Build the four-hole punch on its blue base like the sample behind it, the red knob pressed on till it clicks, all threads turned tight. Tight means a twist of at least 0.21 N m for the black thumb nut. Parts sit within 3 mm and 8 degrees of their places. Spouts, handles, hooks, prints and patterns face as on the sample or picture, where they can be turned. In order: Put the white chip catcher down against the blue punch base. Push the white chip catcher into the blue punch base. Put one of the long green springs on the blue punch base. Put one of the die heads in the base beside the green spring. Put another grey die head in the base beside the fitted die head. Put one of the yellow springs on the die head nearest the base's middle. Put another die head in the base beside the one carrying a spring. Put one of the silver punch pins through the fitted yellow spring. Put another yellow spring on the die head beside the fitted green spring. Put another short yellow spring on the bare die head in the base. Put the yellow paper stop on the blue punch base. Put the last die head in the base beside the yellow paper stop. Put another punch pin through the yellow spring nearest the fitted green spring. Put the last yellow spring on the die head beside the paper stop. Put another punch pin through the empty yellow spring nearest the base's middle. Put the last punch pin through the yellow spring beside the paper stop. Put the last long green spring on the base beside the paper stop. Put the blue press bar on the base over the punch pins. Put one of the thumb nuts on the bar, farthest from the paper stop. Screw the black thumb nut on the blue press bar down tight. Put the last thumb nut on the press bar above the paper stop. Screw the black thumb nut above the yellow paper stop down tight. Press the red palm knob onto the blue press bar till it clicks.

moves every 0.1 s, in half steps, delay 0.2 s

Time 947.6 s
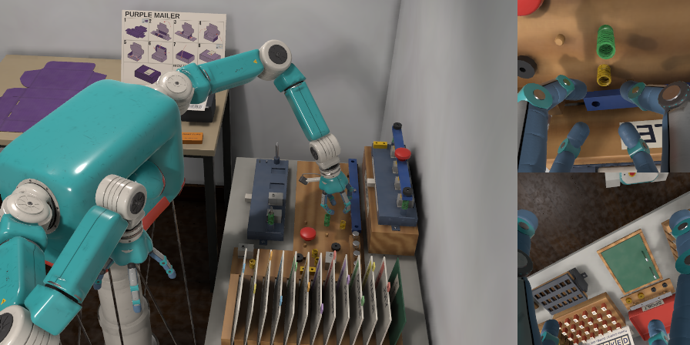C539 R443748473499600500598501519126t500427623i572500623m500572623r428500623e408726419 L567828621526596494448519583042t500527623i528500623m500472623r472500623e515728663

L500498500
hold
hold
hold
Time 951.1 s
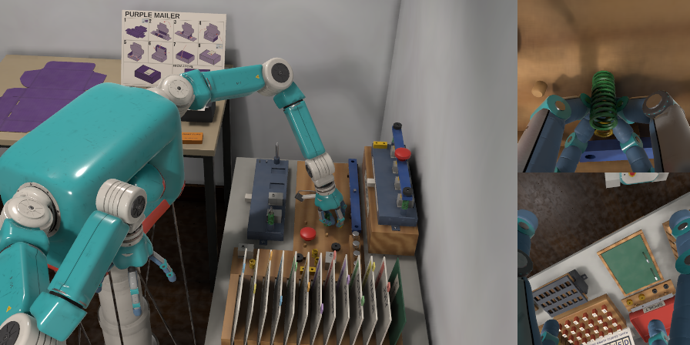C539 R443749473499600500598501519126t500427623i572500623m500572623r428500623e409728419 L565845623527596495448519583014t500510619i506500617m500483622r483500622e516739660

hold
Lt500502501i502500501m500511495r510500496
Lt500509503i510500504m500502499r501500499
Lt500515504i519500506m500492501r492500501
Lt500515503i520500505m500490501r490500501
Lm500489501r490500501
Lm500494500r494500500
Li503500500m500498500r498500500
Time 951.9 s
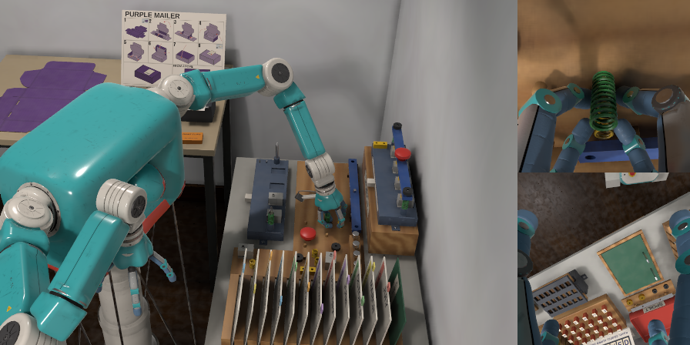C539 R443749473499600500598501519126t500427623i572500623m500572623r428500623e409728419 L565845623526596495448519583036t500525623i523500623m500476623r475500623e516739659

Lt500502500i502500500
Li502500500
Li502500500
Li502500500
hold
L498492501t500501501
L498482501
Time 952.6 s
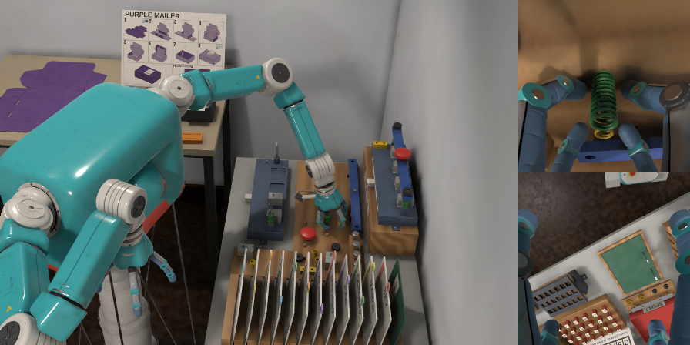C539 R443749473499600500598501519126t500427623i572500623m500572623r428500623e409728419 L565845623526596495448519583043t500528623i528500623m500472623r472500623e516739659

L500468500e499478506
L499456498t500498499m500501500e499466506
L503454500500498507500t500494499i496500500m500505500r504500500e501470502
L508458501502492516500
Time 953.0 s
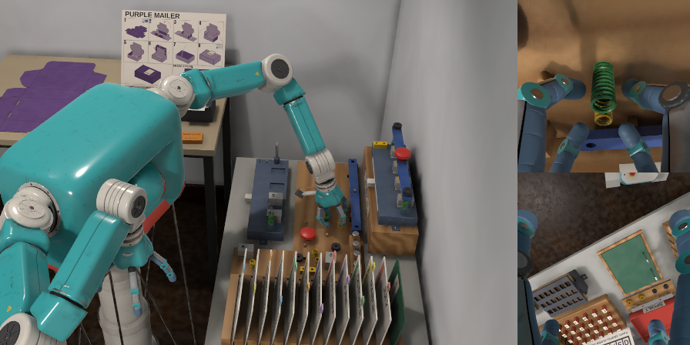C539 R443749473499600500598501519126t500427623i572500623m500572623r428500623e409728419 L565839622526596495448519583043t500529623i529500623m500472623r472500623e516734661

L513462498502488523500t500495500i495500500m500505500r504500500
L516464495503488528500t500496500i495500500m500505500r504500500
L514470495503490528500t500497500i495500500r504500500
L510474497502490523500t500500501i499500500m500501500r501500500
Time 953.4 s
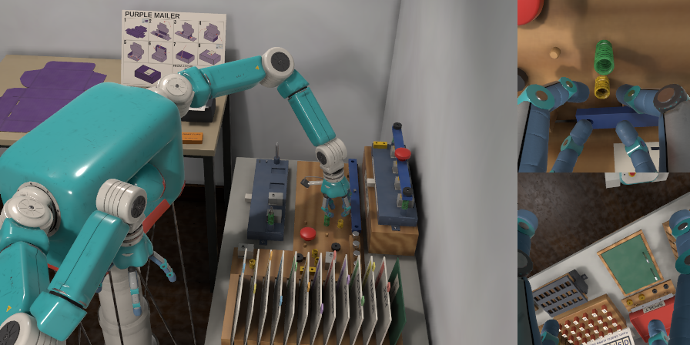C539 R443749473499600500598501519126t500427623i572500623m500572623r428500623e409728419 L567831622511599498439508579031t500522623i524500623m500478623r476500623e518731658

L506482498502492513500t500496499i494500498m500506498r506500498
L502492499501498504500t500499500i498500500m500501500r502500500
Lt500496498i495500498m500505498r505500498
Lt500501501i502500501m500499501r498500501
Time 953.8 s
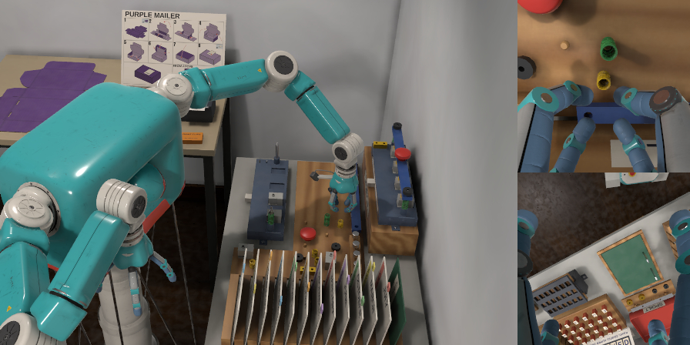C539 R443749473499600500598501519126t500427623i572500623m500572623r428500623e409728419 L569828622499600500435500576024t500519623i519500622m500482622r481500622e520732655

Lt500501501i501500501m500498501r499500501
L498504501
L500512503
L501528502
L503546500
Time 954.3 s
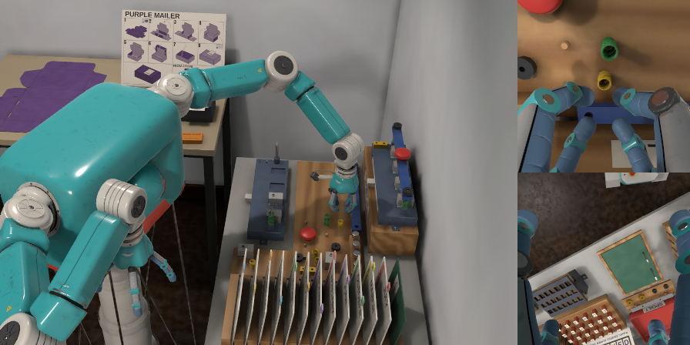C539 R443749473499600500598501519126t500427623i572500623m500572623r428500623e409728419 L569829622500600500435500576026t500520623i520500623m500481623r480500623e520733654

L503550500500498497500
L501546502t500499500i499500500m500501500
L498534501500500500500t500494500i495500500m500505500r505500500
L497522500
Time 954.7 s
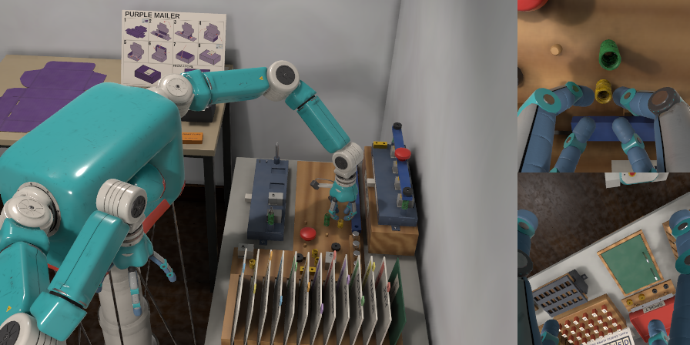C539 R444749473499600500598501519126t500427623i572500623m500572623r428500623e409728419 L570839622500600500435500576026t500520623i520500623m500480623r480500623e521741651

L498512501t500494500i495500500m500505500r505500500
Lt500494500i495500500m500506500r505500500
Lt500494500i495500500m500506500r505500500
Lt500500499i494500500m500501499r505500500
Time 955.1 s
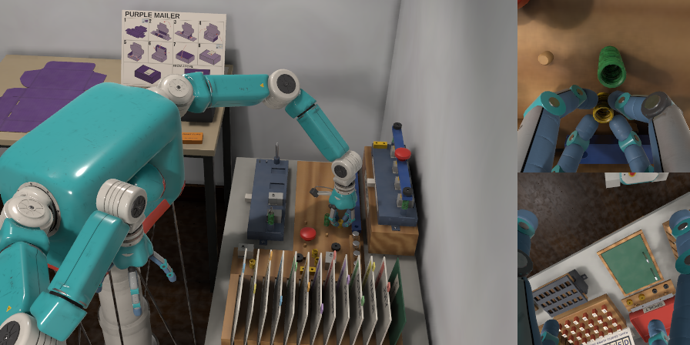C539 R443749473499600500598501519126t500427623i572500623m500572623r428500623e409728419 L569844622500600500435500576015t500513624i515500623m500485624r485500623e521743650

Lt500495497i495500497m500507496r505500497
Lt500491495i490500494m500513493r510500494
Lt500487494i485500491m500517491r515500491
Lt500488494i485500491
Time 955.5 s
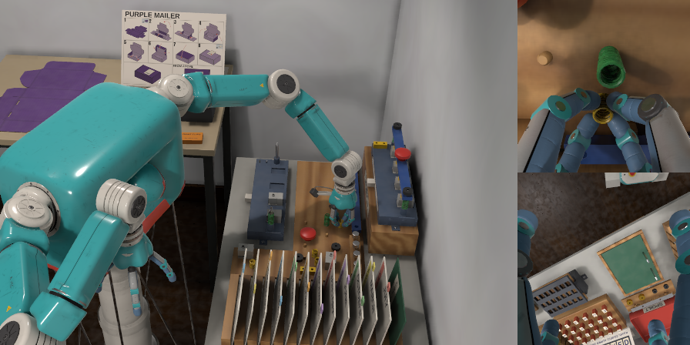C539 R443749473499600500598501519126t500427623i572500623m500572623r428500623e409728419 L569844622500600500435500576013t500512624i513500624m500486624r487500624e521743650

hold
L498490501
L498478501i486500492
L494456502e501462512
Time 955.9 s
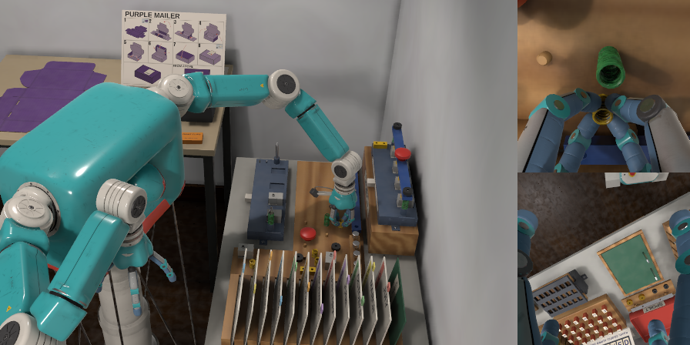C539 R443749473499600500598501519126t500427623i572500623m500572623r428500623e409728419 L569844622500600500435500576011t500511624i512500623m500486623r487500623e521743650

L488438504e495450524
L465440516e482446543
L433460530
L410476537
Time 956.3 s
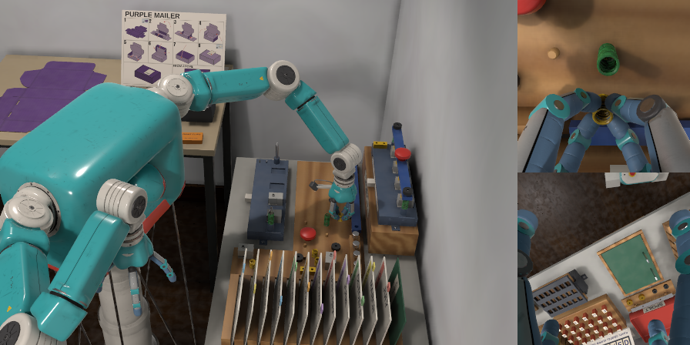C539 R444749473499600500598501519126t500427623i572500623m500572623r428500623e409728419 L568834623500600500435500576011t500511624i512500623m500486623r487500623e519733656

L404480539
L403482540
L406484541
L406484541
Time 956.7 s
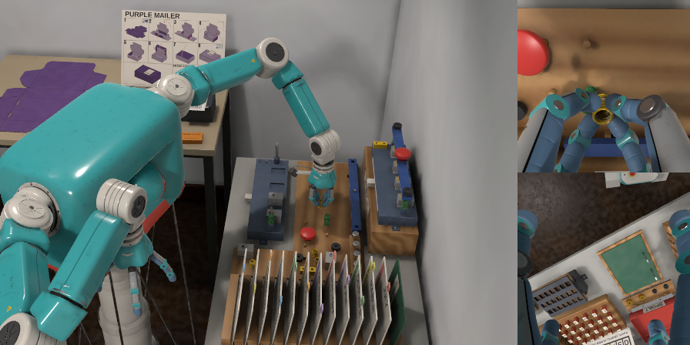C539 R443749473499600500598501519126t500427623i572500623m500572623r428500623e409728419 L548828631500600500435500576011t500511624i512500623m500486623r487500623e509724670

L404484539
L410488537500502500500
L422492533
L447502522
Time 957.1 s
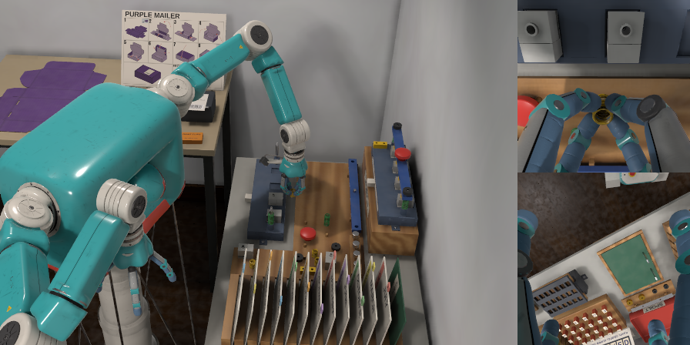C539 R443749473499600500598501519126t500427623i572500623m500572623r428500623e409728419 L527825640500600500435500576011t500511624i512500623m500486623r487500623e497717680

L476514511
L494516502
L500508500
hold
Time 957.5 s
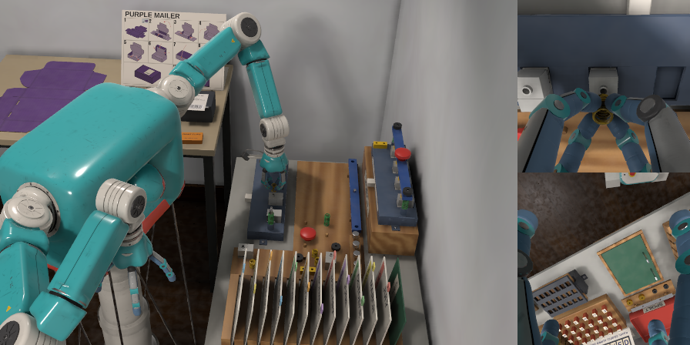C539 R443749473499600500598501519126t500427623i572500623m500572623r428500623e409728419 L518827644500600500435500576011t500511624i512500623m500486623r487500623e494716682

R497498500
hold
L500500500
L498506501
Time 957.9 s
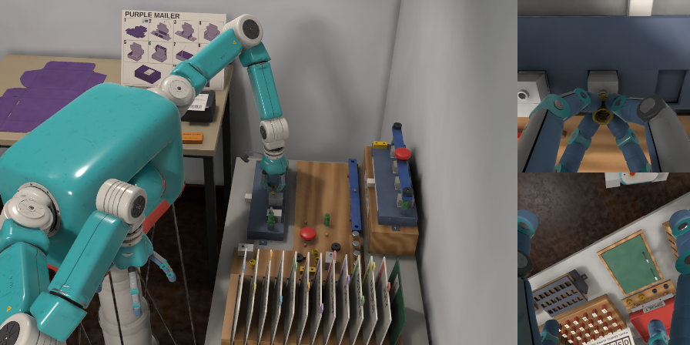C539 R443749473499600500598501519126t500427623i572500623m500572623r428500623e409728419 L518828644500600500435500576011t500511624i512500623m500486623r487500623e494717682

L497510502
L498512501
L500508500
hold
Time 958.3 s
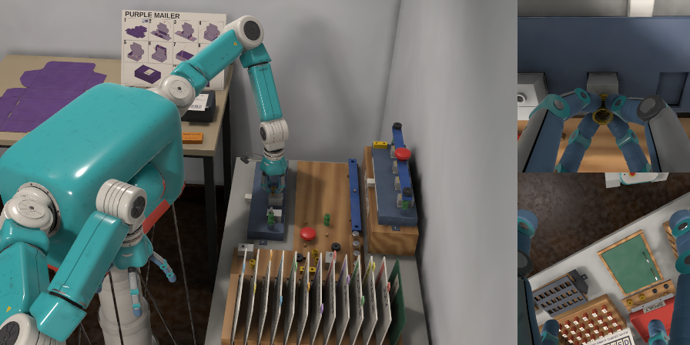C539 R443749473499600500598501519126t500427623i572500623m500572623r428500623e409728419 L518830644500600500435500576011t500511624i512500623m500486623r487500623e496718681

hold
L498498501499498498500t500489494i487499493r513499493
Lt500495498i493500497m500508497r507500497
L498496501500500500500t500501500i501500500m500499500r499500500
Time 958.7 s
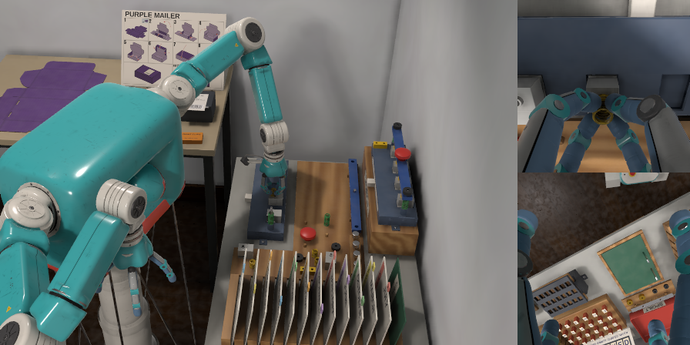C539 R443749473499600500598501519126t500427623i572500623m500572623r428500623e409728419 L518830644500600500435500576011t500511624i512500623m500486623r487500623e496718681

Lt500502500i501500500m500498500r498500500
L500498500t500503500i502500500m500497500r497500500
Lt500503500i503500500m500497500r497500500
Lt500506500i506500500m500495500r494500500
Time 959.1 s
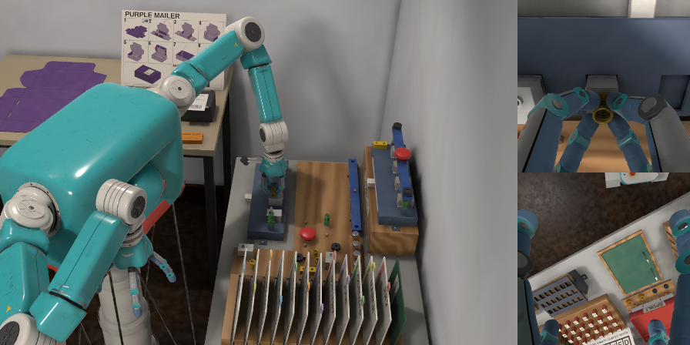C539 R443749473499600500598501519126t500427623i572500623m500572623r428500623e409728419 L518830644501600500435501576016t500513624i514500623m500484624r485500623e496718681

Li505500500m500497500r497500500
Lt500503499i503500500m500498499r498500500
hold
hold
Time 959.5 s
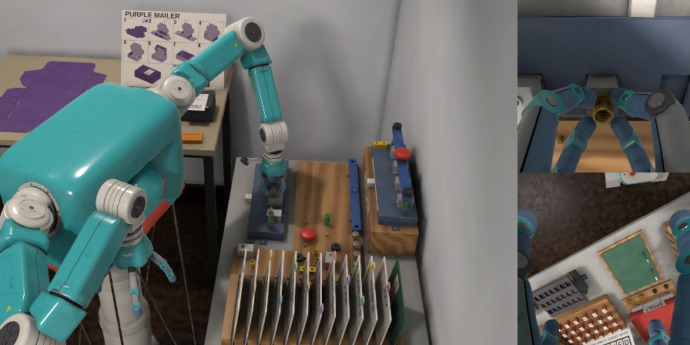C539 R443749473499600500598501519126t500427623i572500623m500572623r428500623e409728419 L518830644501600500435501576025t500519624i519500623m500480624r481500623e496718681

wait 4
L500490500
L500478500t500501500i501500500r499500500
L502464493t500510500i509500500m500491500r490500500
L510454480t500516500i516500500m500485500r484500500
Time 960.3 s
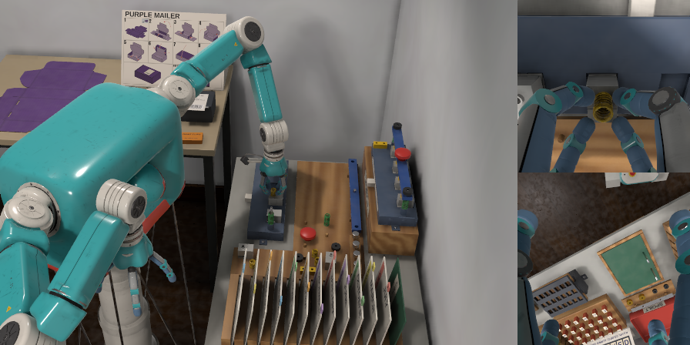C539 R443749473499600500598501519126t500427623i572500623m500572623r428500623e409728419 L518828644501600500435501576026t500520623i520500623m500480623r481500623e495717682

L525462456t500513500i514500500
L544484432500502500500e549516466
L555500416
L557504412500502500500
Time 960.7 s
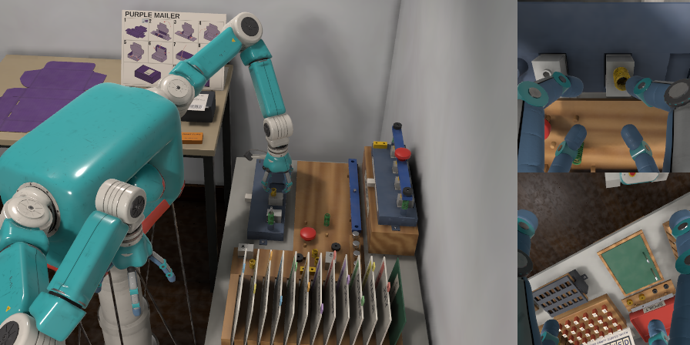C539 R443749473499600500598501519126t500427623i572500623m500572623r428500623e409728419 L524822635501600500435501576055t500535623i534500623m500466623r466500623e498717679

L554504412500502500500
L554502412
L555504414500502500500
L555504414500504500500
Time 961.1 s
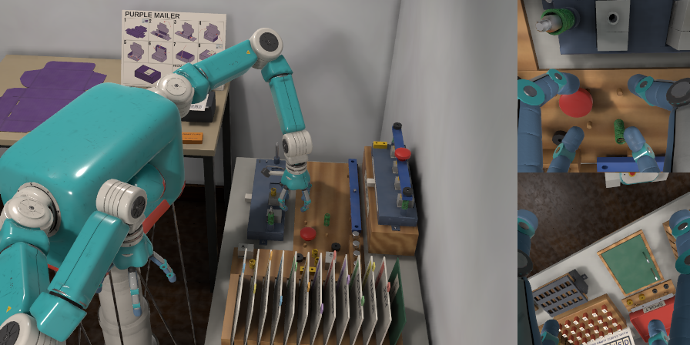C539 R443749473499600500598501519126t500427623i572500623m500572623r428500623e409728419 L536823615500600500436500577057t500535623i535500623m500465623r465500623e512724666

L554504415e545522424
L554504415499502498500
L552502419
L547502422500502500500
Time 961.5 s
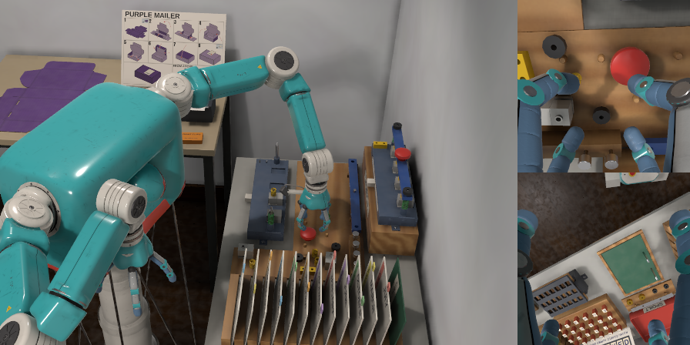C539 R443749473499600500598501519126t500427623i572500623m500572623r428500623e409728419 L549825596500600500438500579057t500535623i535500623m500465623r465500623e522729649

L537500440
L524500462
L511498482
hold
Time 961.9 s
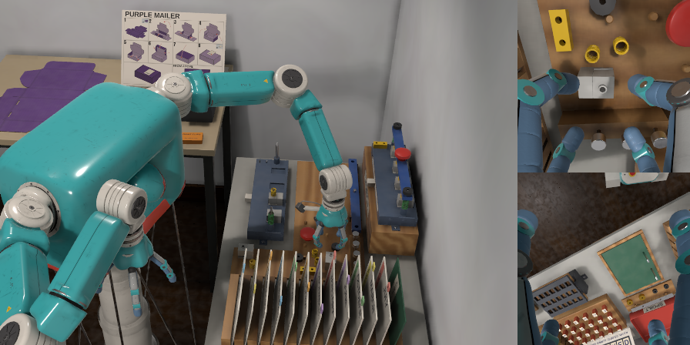C539 R443749473499600500598501519126t500427623i572500623m500572623r428500623e409728419 L557826582500600500439500579057t500535623i535500623m500465623r465500623e527734636

L500498500
hold
L498498501
L498504501
L500514503
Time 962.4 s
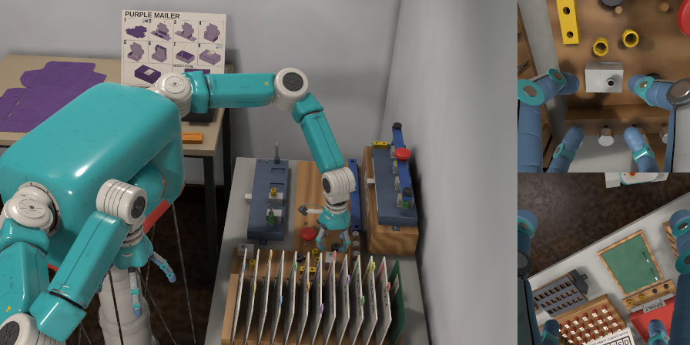C539 R443749473499600500598501519126t500427623i572500623m500572623r428500623e409728419 L558826581500600500439500579057t500535623i535500623m500465623r465500623e527735635

L500530503500502500500
L500546500
L500552500
L498548501t500499500i499500500r501500500e500528483
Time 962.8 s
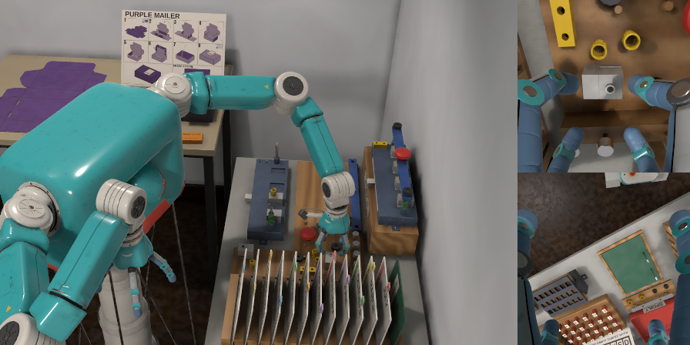C539 R443749473499600500598501519126t500427623i572500623m500572623r428500623e409728419 L558833581500600500440500580057t500535623i535500623m500465623r465500623e527739634

L498536501t500495500i494500500m500505500r505500500
L500522500
L500510500t500495500i494500500r505500500
Lt500495500i494500500m500504500r505500500
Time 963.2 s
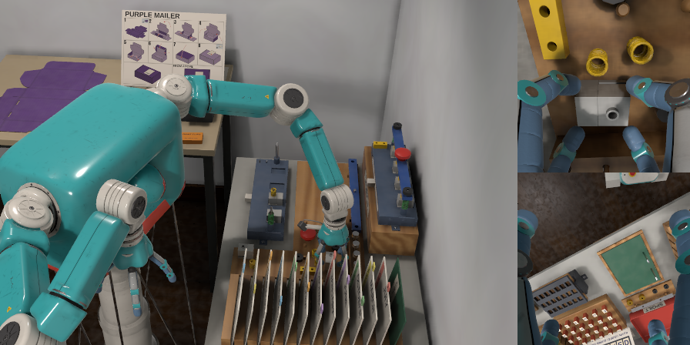C539 R443749473499600500598501519126t500427623i572500623m500572623r428500623e409728419 L558842581500600500440500580050t500531623i532500623m500468623r468500623e526745631

L498498501t500501500i500500499m500504500r505500500
Lm500502500r501500500
Lt500493498i489500497m500508498r509500497
Lt500485495i480500493m500517494r518500493
Lt500482493i475500490m500523490r523500490
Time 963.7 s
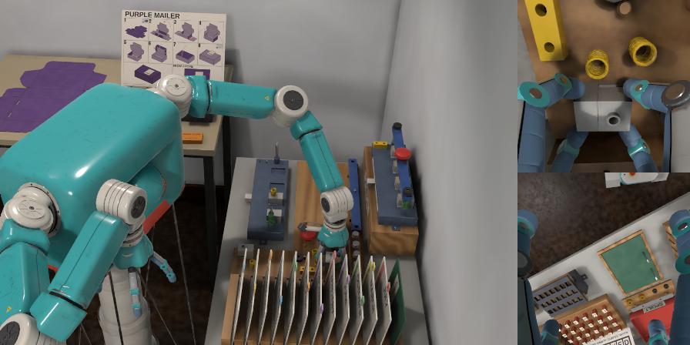C539 R443749473499600500598501519126t500427623i572500623m500572623r428500623e409728419 L558842581500600500440500580045t500530623i529500623m500471623r472500623e526745630

hold
Lt500485494r522500490
L497488500
L497476500
L496460508500496500500
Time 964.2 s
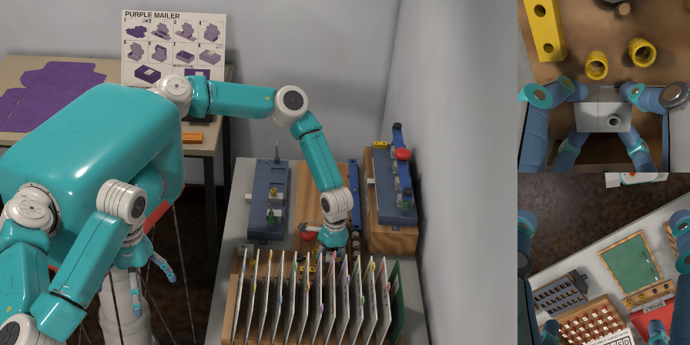C539 R443749473499600500598501519126t500427623i572500623m500572623r428500623e409728419 L558842582500600500440500580040t500527622i526500623m500473622r474500623e526745631

L491450522500488500500
L483454538500478500500
L475472554500470500500
L470484563500466500500
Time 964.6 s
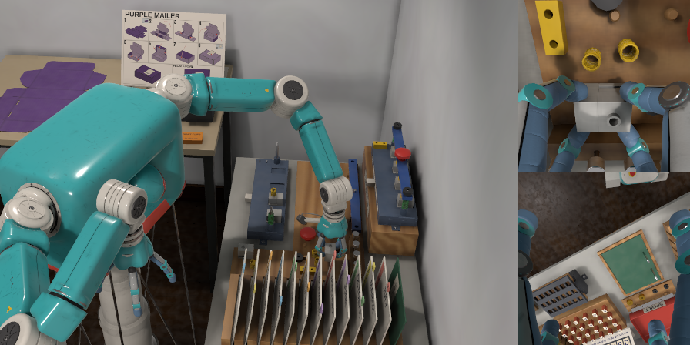C539 R443749473499600500598501519126t500427623i572500623m500572623r428500623e409728419 L556833586500600500433500574040t500527622i526500623m500473622r474500623e526738637

L470488563500464500500e484472552
L472486563500464500500
L471486564500464500500
L471488564500464500500
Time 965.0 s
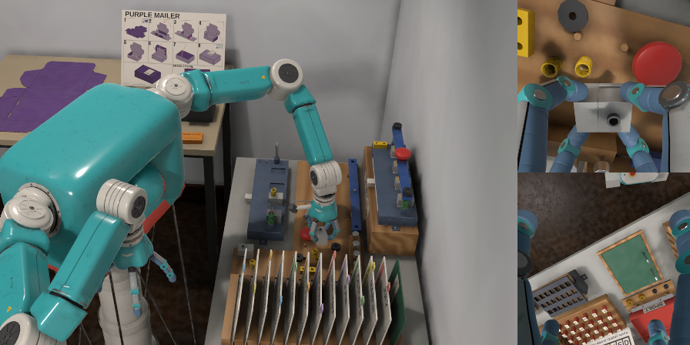C539 R443749473499600500598501519126t500427623i572500623m500572623r428500623e409729419 L550831600500600500415500553040t500527622i526500623m500473622r474500623e522732650

L471488564500464500500
L470488563500464500500i477499490m499521491r521499491
L471488562500466500500i477499490m499521491r521499491
L471488564500466500500i477499490m499521491r521499491
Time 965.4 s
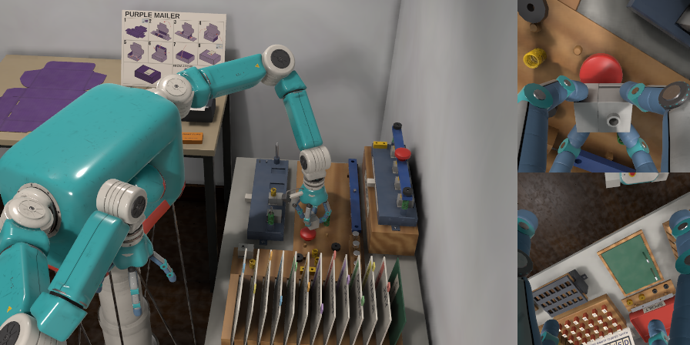C539 R443749473499600500598501519126t500427623i572500623m500572623r428500623e409728419 L544829614500600500404500527040t500527622i526500623m500473622r474500623e516728661

L471486564500464500500i477499490m499521491r521499491
L471486562500464500500i477498490m499521491r521498491
L471488562500464500500i477498490m499521491r521498491
L471488564500464500500i477498490m499521491r521498491
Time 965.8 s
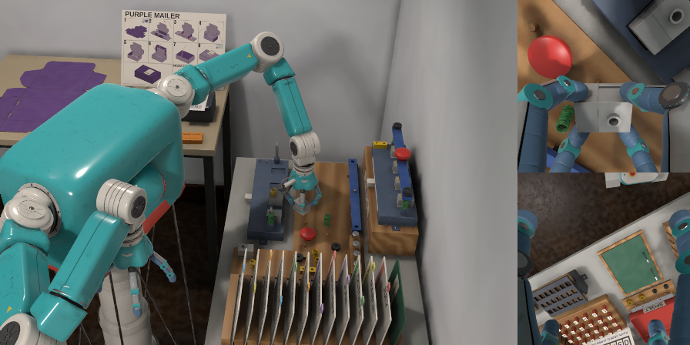C539 R443749473499600500598501519126t500427623i572500623m500572623r428500623e409728419 L537827628500600500400500500040t500527622i526500623m500473622r474500623e508723671

L471488564500464500500i477498490m499521491r521498491
L470488563500464500500i477498490m499521491r521498491
L471488562500464500500i477498490m499521491r521498491
L472488563500464500500i477498489m499521490r521498490
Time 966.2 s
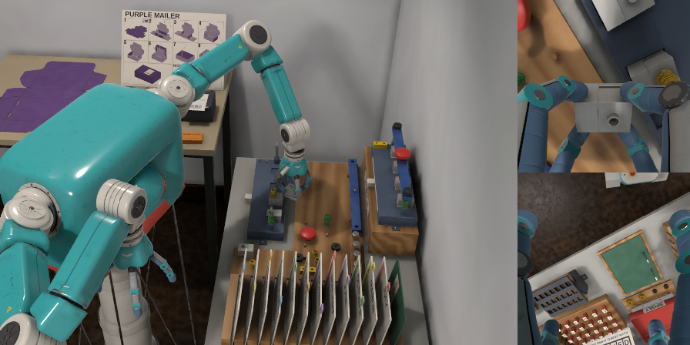C539 R443749473499600500598501519126t500427623i572500623m500572623r428500623e409728419 L531825642500600500404501473040t500527622i526500623m500473622r474500623e498718679

L471488564500466500500i477498489m498521490r521498490
L470492563500466500500i477498490m498521491r521498491
L473498560500464500500i477498490m498521491r521498491
L479514548500472500500i477498490m498521491r521498491
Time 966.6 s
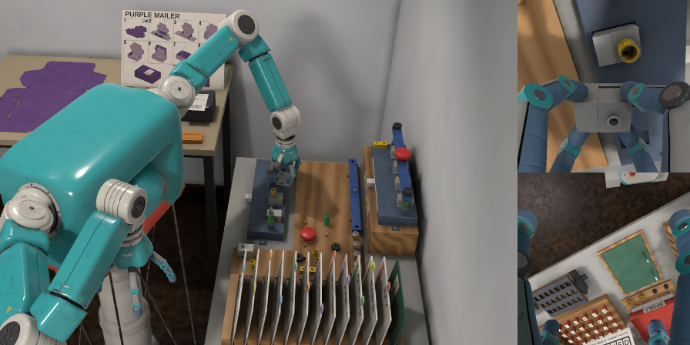C539 R443749473499600500598501519126t500427623i572500623m500572623r428500623e409728419 L525823656500600501415501448040t500527622i526500622m500473622r474500622e489713684

L486536531500482500500i477498490m498521491r521498491
L492542516500492500500i477497489m498521491r521497491
L496536505i477497489m498521491r521497491
L498520501500500500500i477497489m498521491r521497491
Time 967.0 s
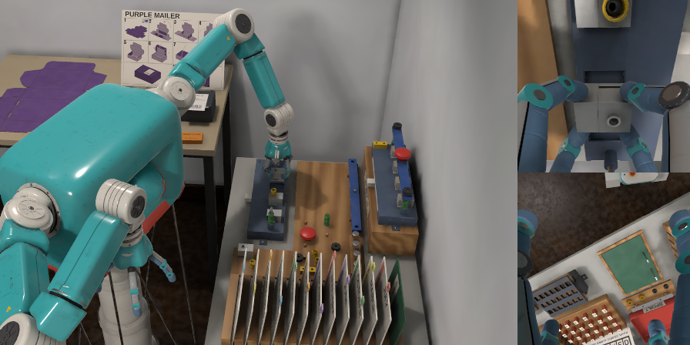C539 R443749473499600500598501519126t500427623i572500623m500572623r428500623e409728419 L522830663500600501424500435040t500527622i526500622m500473622r474500622e490715684

Li477497489m498521491r521497491
Li477497489m498521491r521497491
Li477497489m498521491r521497491
Li477497489m498521491r521497491
L502500499i477497489m498521491r521497491
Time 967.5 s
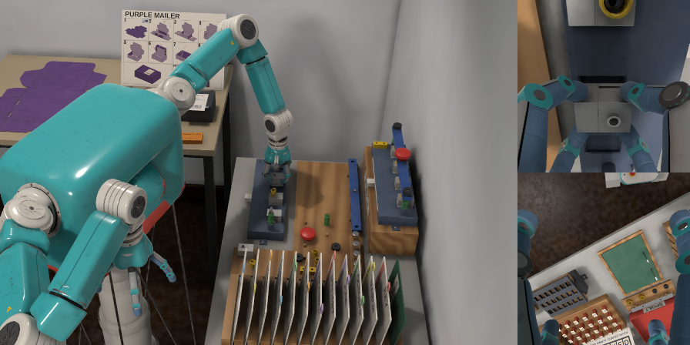C539 R443749473499600500598501519126t500427623i572500623m500572623r428500623e409728419 L521833663500600501424500435040t500527622i526500622m500473622r474500622e491717684

L502504499497500500500i477497489m498521491r521497491
L502508499i477497489m498521491r521497491
L500510500i477497489m498521491r521497491
L497510500i477497489m498521491r521497491e514504492
L497508500i477497489m498521491r521497491e512504493
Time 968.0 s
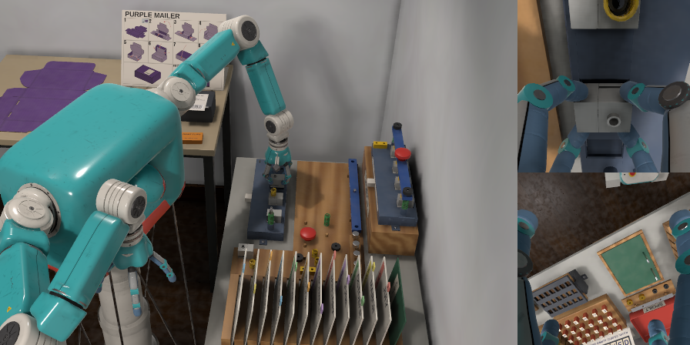C539 R443749473499600500598501519126t500427623i572500623m500572623r428500623e409728419 L522835663500600499424500435040t500527622i526500622m500473622r474500622e493718683

L500504500i477497489m498521490r521497491
Li477497489m498521490r521497491
Li477497489m498521490r521497491
Li477497489m498521491r521497491
